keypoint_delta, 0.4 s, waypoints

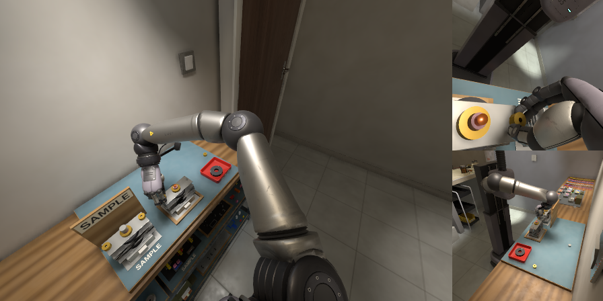R -203 460 288, 0 100 0, 20 0 -98, 12, tips 13 26 104, 20 50 105, 6 50 105, -8 36 47. Base. Camera 583, 0 67 74, 100 0 0

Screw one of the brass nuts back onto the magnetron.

R500502501520499482478499516t502513496i499494497m500496499r500500500 B500500500
